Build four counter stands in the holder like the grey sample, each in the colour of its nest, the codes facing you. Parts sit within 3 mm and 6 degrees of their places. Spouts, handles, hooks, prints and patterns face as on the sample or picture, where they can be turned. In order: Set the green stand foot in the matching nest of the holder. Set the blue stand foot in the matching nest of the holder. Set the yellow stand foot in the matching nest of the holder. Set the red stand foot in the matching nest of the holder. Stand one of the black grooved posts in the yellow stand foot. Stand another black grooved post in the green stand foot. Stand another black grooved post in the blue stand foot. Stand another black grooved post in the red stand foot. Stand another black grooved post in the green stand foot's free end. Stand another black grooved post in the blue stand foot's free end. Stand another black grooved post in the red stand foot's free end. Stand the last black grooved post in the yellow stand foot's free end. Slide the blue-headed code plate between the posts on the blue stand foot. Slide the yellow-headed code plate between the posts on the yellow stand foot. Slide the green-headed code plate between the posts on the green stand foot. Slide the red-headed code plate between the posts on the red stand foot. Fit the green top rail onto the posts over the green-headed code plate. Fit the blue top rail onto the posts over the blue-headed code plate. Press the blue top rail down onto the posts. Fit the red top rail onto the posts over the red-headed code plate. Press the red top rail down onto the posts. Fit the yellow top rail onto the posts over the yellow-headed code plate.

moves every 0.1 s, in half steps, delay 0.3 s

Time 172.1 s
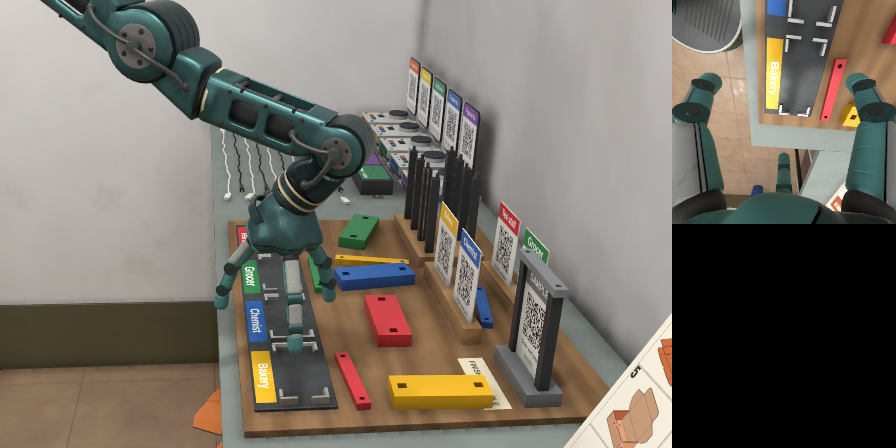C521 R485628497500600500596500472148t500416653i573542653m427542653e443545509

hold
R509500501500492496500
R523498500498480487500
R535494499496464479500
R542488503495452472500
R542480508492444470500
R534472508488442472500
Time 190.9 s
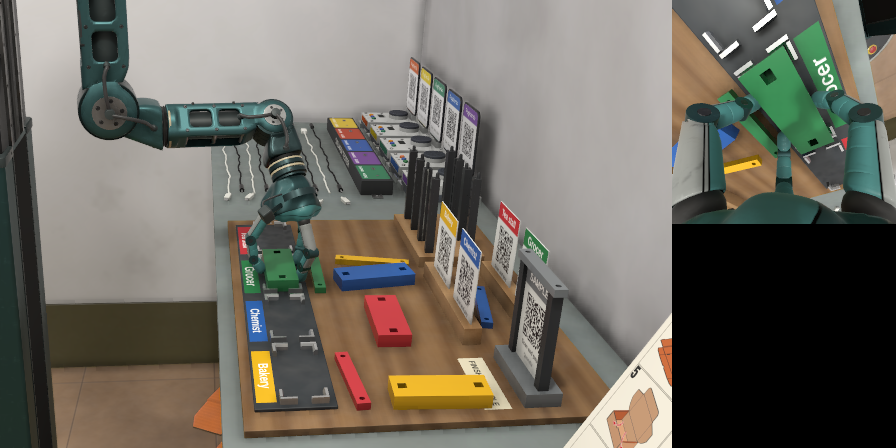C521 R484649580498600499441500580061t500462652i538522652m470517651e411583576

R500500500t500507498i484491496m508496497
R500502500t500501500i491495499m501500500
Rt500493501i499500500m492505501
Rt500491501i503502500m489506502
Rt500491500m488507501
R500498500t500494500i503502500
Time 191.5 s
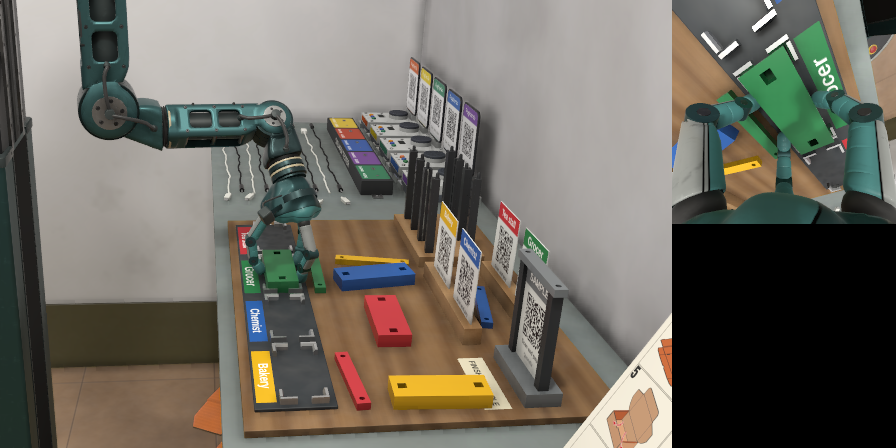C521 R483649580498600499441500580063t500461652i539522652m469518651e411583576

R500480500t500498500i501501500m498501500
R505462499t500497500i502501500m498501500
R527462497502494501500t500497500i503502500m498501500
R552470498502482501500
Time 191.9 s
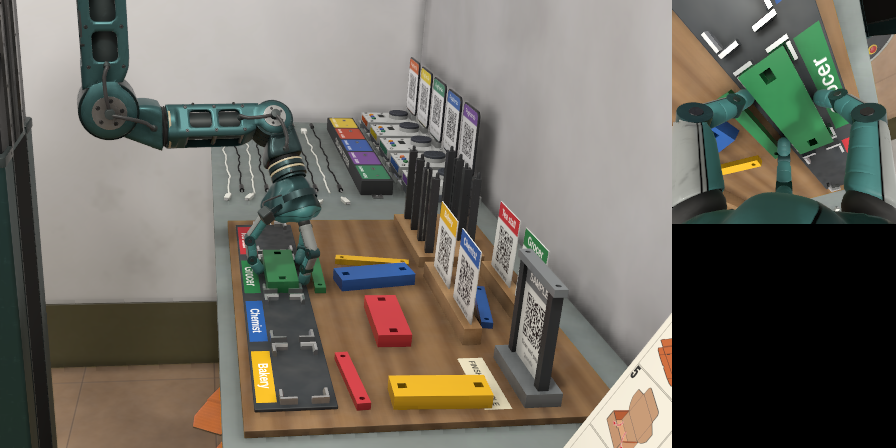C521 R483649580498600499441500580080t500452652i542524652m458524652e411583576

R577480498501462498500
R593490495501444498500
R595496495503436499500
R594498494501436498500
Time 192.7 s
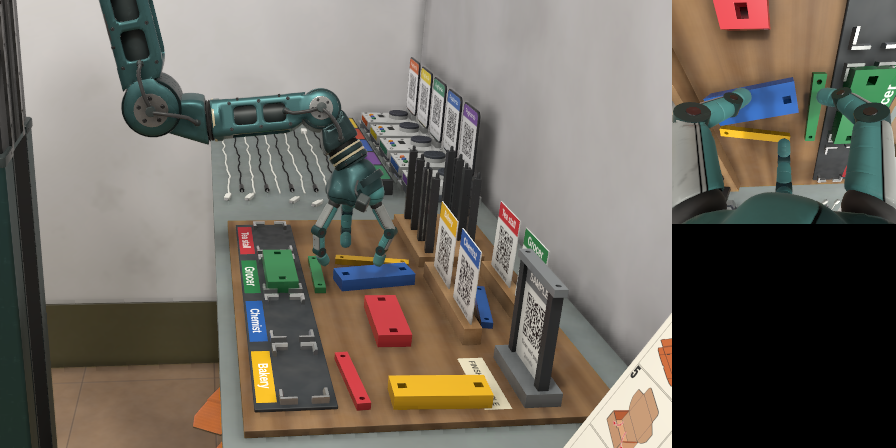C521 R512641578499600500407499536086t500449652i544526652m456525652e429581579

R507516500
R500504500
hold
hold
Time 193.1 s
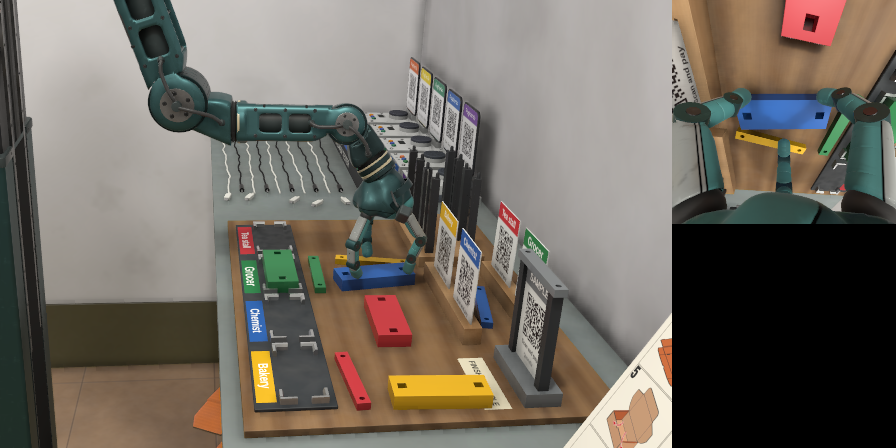C521 R522645578499600500403499523086t500449652i544526652m456525652e439579578

R502512501
R502522501
R500524500498500499500
R500520500t500503500i498499500m502499500
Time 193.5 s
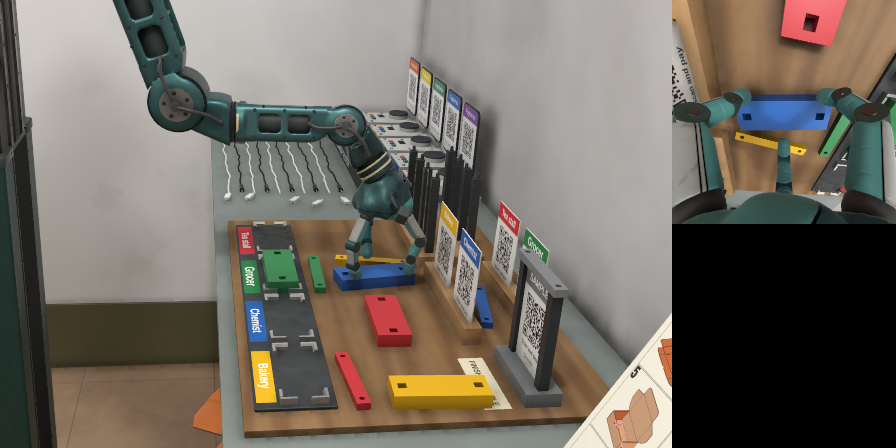C521 R522645578500600500403500523086t500449652i544526652m456525652e439579578

R499514502t500509500i493496500m507496500
R499508502t500512500i490494500m510494500
Rt500512500i490494500m510494500
Rt500511500i490494500
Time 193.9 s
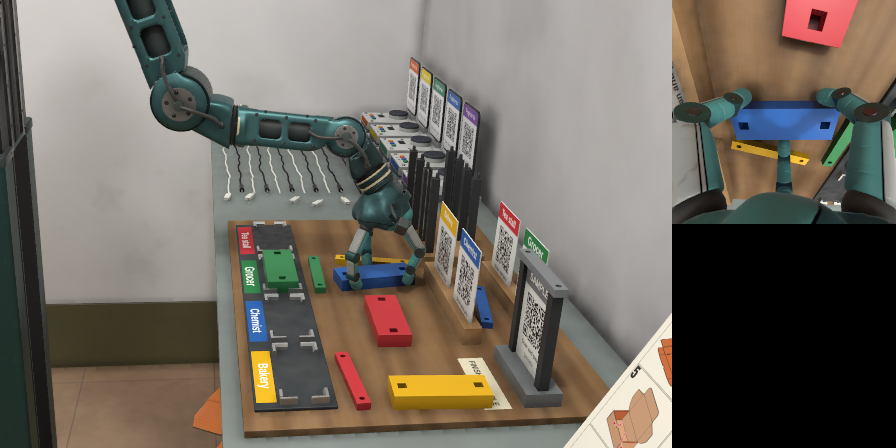C521 R522650578500600500403500523084t500450652i544525652m457525652e440578578

Rt500503499i496497499m506497499
Rt500507498i490494497m512493497
Rt500511496i486492495m518489495
R499498497
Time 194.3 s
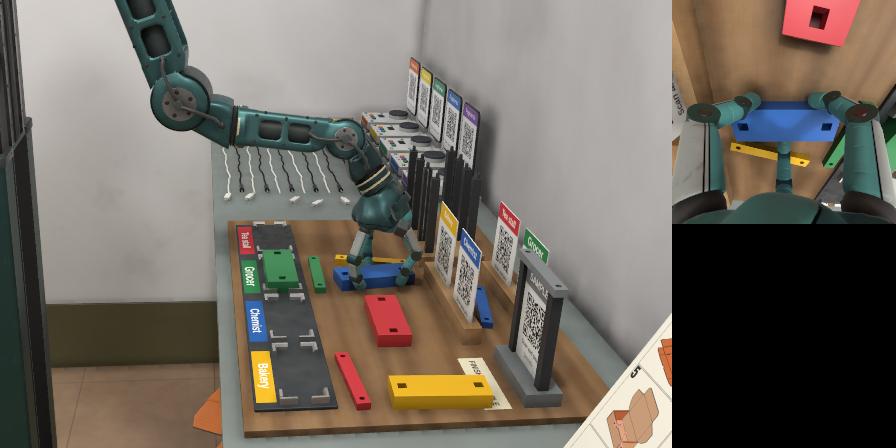C521 R522651578500600500403500523066t500460653i535520653m462522653e440578579

R490486490500502500500m518490495
R481470477500508500500
R465460461500528500500
R452458447500550500500
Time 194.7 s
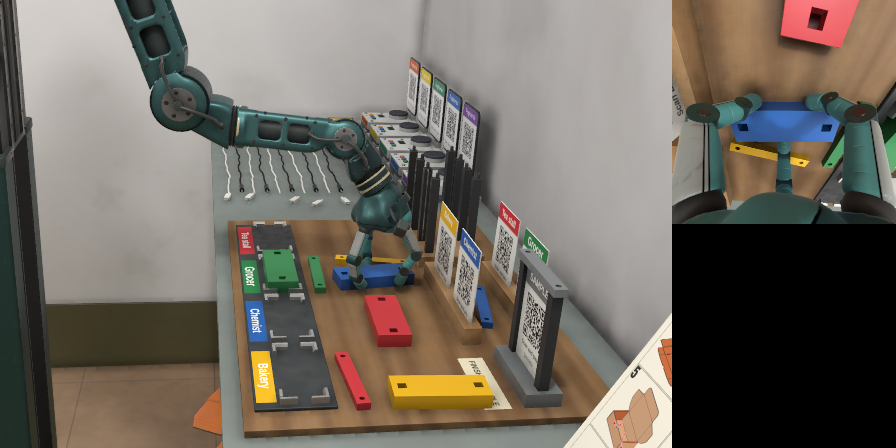C521 R521650577500600500403500523063t500461652i533519652m463522653e440578578

R453464450500562500500
R460472457500566500500
R464480458500568500500
R465484461499570502500
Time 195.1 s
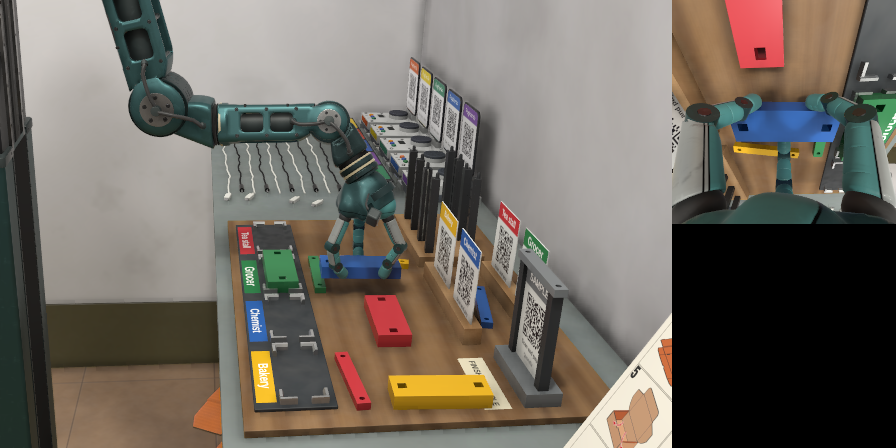C521 R513642568500600500412500548063t500461652i533519652m463522653e432581577

R464488463499568502500
R462490462499568502500
R458496460499568502500
R460502461500568500500
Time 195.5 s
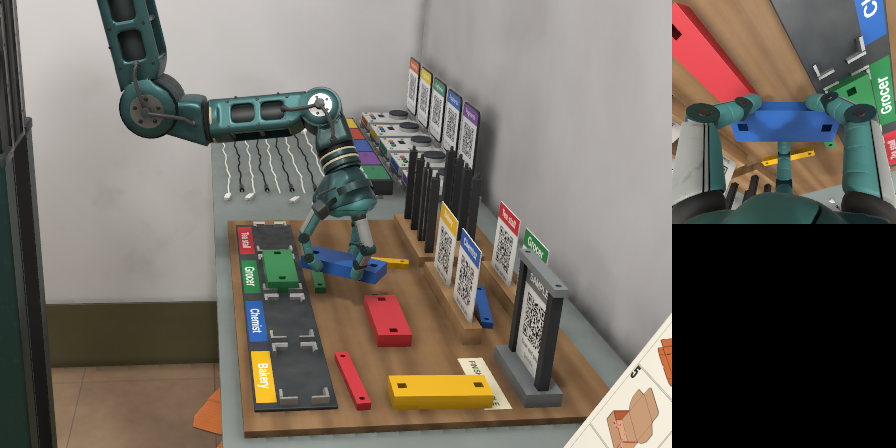C521 R505638560500600500447500585063t500461652i533519652m463522653e429581577

R457510462500568500500
R454516460499566502500
R449522457499558502500
R448526454499546502500
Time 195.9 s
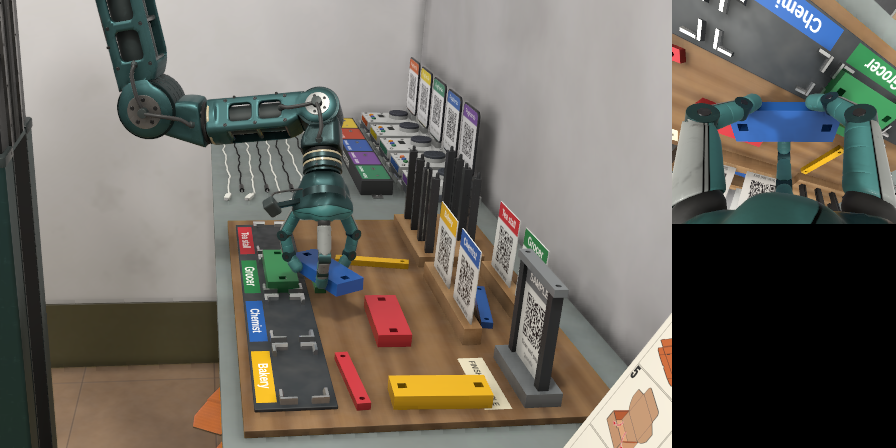C521 R496638551501600500496500600063t500461652i533519652m463522653e429581576

R460526465500526500500
R474522478500510500500
R487514490
hold
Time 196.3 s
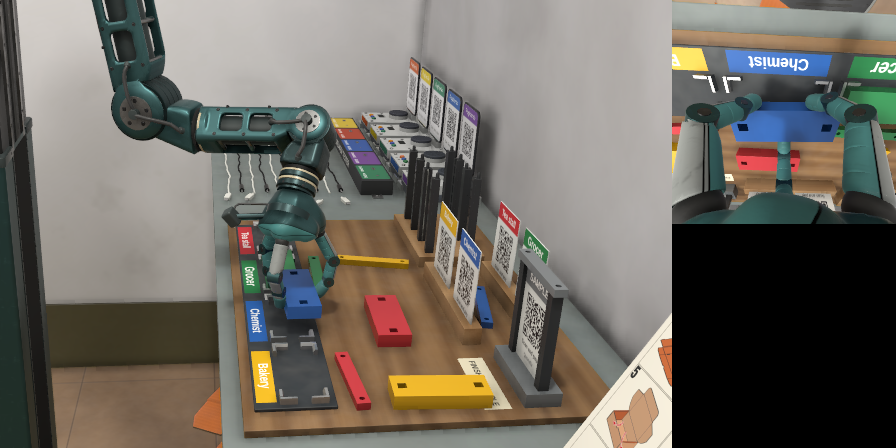C521 R485643542500600500536500593063t500461652i533519652m463522653e427581574

hold
hold
R500502500
R500506500499500497500
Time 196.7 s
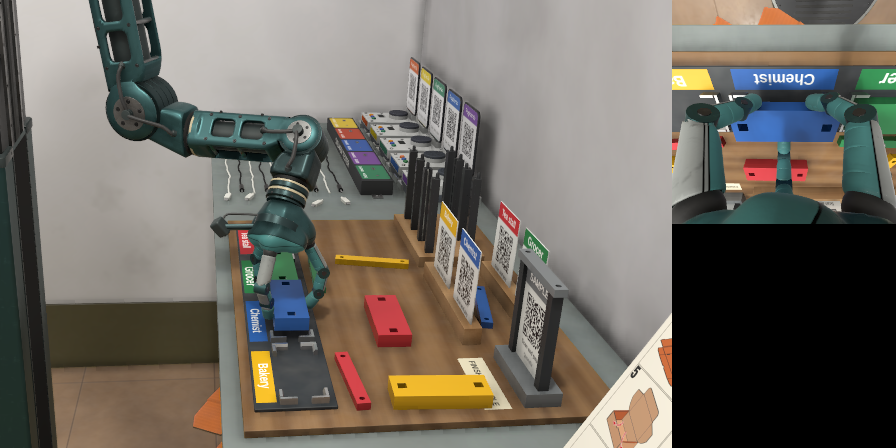C521 R482645540500600500538500593063t500461652i533519652m463522653e425582574

R500506500
R500504500
R500506500
R500510500
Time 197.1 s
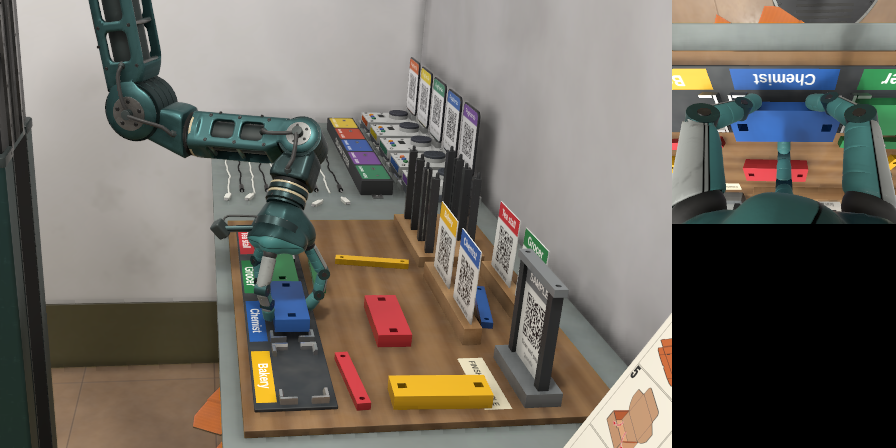C521 R482646540501600500538500593063t500461652i533519652m463522653e425582574

R500512500
R500510500
hold
R500502500
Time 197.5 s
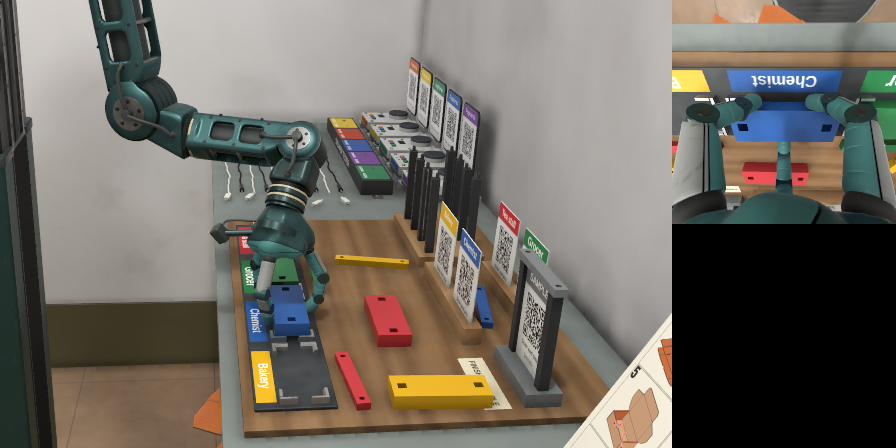C521 R482648540501600499538500593063t500461652i533519652m463522653e425582574

hold
hold
hold
R500500500t500508498i490494497m516491496
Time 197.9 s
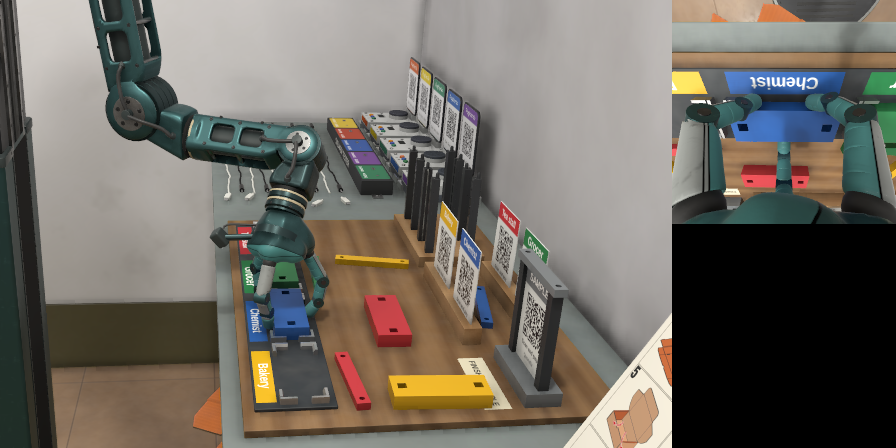C521 R482649540501600500538500593063t500461652i533519651m463522653e425582574

R500502500t500501499i497498499m508495498
Rt500494501i506503501m499500500
Rt500491501i508505501m496502500
Rt500491501i509505501m496502500
R500498500
R500478500t500499500i502501500
R505456496
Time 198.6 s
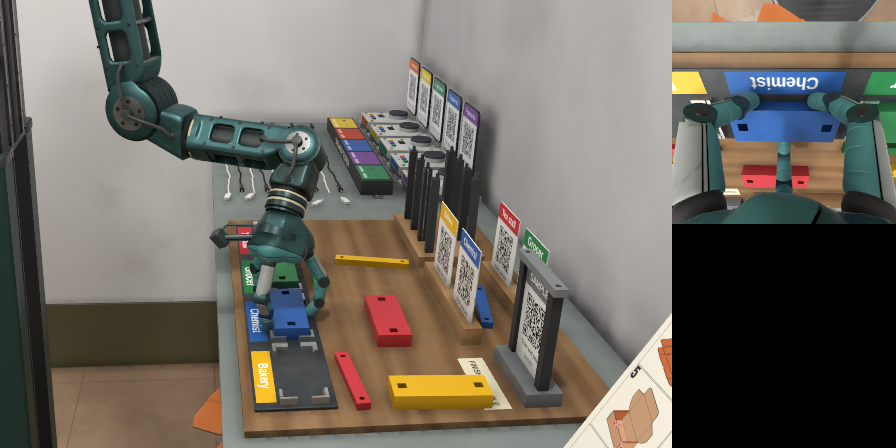C521 R482650540501600500538500593071t500456652i536521652m461523653e425582574

R525444480
R547440462500498500500t500497500i502501500m497502500
R569440445502492501500i503502500
R582440434502486501500
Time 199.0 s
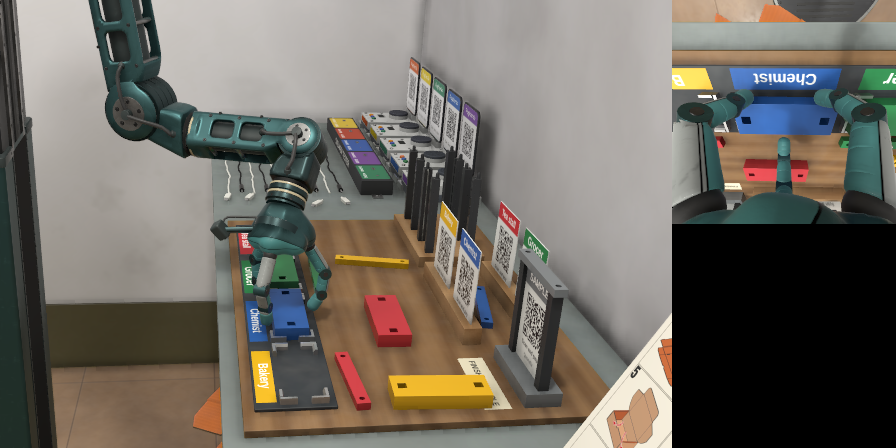C521 R483645539501600499538500593080t500452653i542524653m458524653e425582574

R587442428499478502500
R587444428499468502500
R586442430500464500500
R587442428498464499500
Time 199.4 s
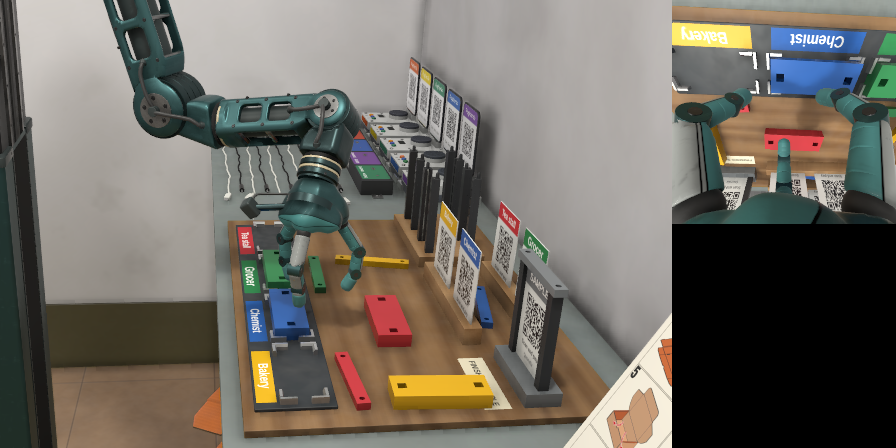C521 R497632528501600500532499595085t500449653i544525653m456525653e440578567

R589442429498466499500
R588444431500470500500
R581450436500480500500
R570456443498490499500
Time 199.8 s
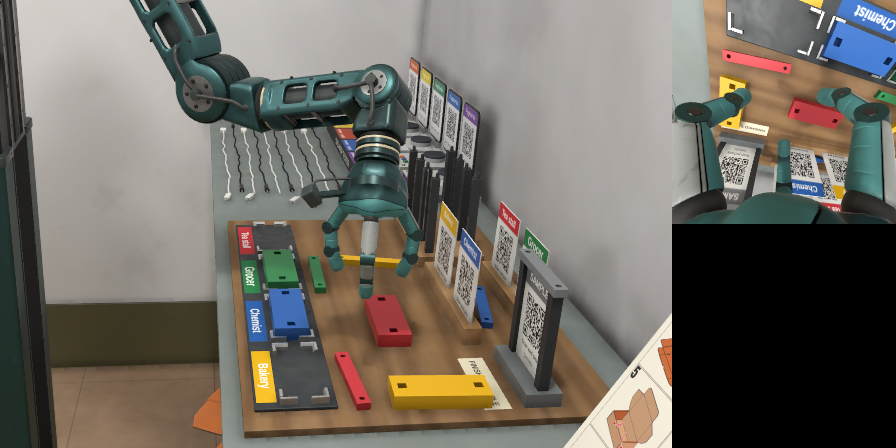C521 R516619512500600500507500600086t500449653i545526653m456526653e457568557

R552466458
R533476475
R516490488
hold
